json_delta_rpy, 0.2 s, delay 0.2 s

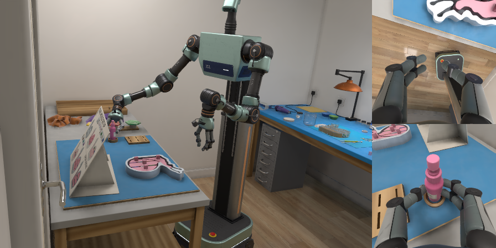R 584 -351 72, 54 64 -55, 76 -65 0, 26, tips 0 -22 145, 12 22 146, -12 21 147. L 467 252 155, 3 -6 -100, -12 -99 5, 30, tips 0 24 146, 12 -23 147, -12 -23 147. Base. Camera 1546 1242 691, -67 -69 -29, -73 68 8

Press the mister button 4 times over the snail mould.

{"right": {"position": {"x": 3.1, "y": 8.9, "z": 19.0}, "rotation": {"roll": -1.5, "pitch": 0.3, "yaw": 0.7}, "grip": 0.09}, "left": {"position": {"x": 34.5, "y": -41.1, "z": 9.9}, "rotation": {"roll": -2.9, "pitch": -5.1, "yaw": -10.7}, "grip": 0.23}}
